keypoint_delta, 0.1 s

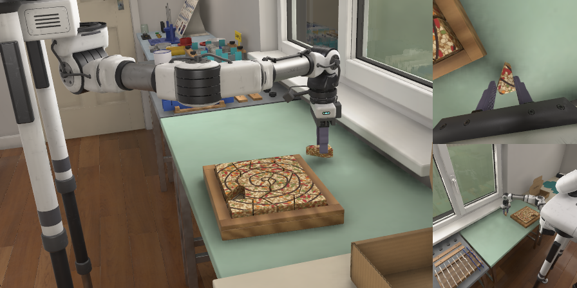R 241 497 1210, 0 100 0, 4 0 100, 37. Base. Camera 542, -3 37 93, 100 7 0

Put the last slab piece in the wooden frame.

R489468489497501505504501495
